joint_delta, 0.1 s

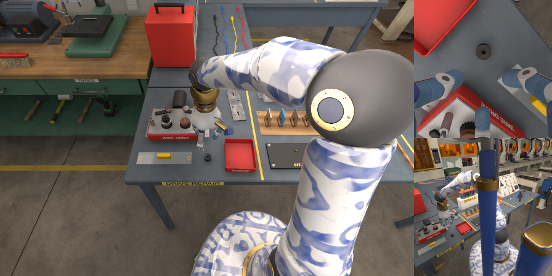R joints -8 18 32 108 -11 57 -70, 404 234 980, 0 0 -100, -42 91 0, 46, tips 0 -31 147, 27 16 146, -27 15 146. Torso joints 507. Base. Camera 12 163 1522, 59 10 -80, 17 -99 0

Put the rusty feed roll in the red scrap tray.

R447557471385488562637501t500500500i500500500m500500500 B500500500
